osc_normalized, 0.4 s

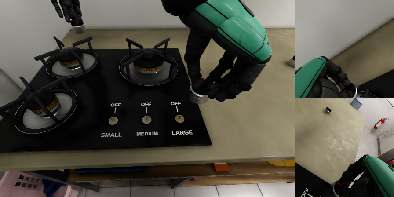R 402 -101 133, 0 -1 -100, 0 -100 1, 7, tips 15 37 124, 20 58 126, 5 59 125, -12 54 122, -28 56 109. L 692 209 130, 0 0 -100, -99 -14 0, 7, tips 15 -34 124, 20 -56 124, 4 -55 125, -12 -51 121, -27 -53 109. Base. Camera 239 1 287, 64 -2 -77, -2 -100 1

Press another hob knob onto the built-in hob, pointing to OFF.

[0.000, 0.000, 0.000, 0.000, 0.000, 0.000, 1.00, 0.000, 0.000, 0.000, 0.000, 0.000, 0.000, 0.000, 0.000, 0.000, 0.000, 0.000, 0.000, 0.000, 0.000, 0.000, 0.000, 0.002, 0.000, 0.000, 0.000, 0.000, 1.00, 0.000, 0.000, 0.000, 0.000, 0.000, 0.000, 0.000, 0.000, 0.000, 0.000, 0.000, 0.000, 0.000, 0.000, 0.000, 0.006, 0.062, 0.011]
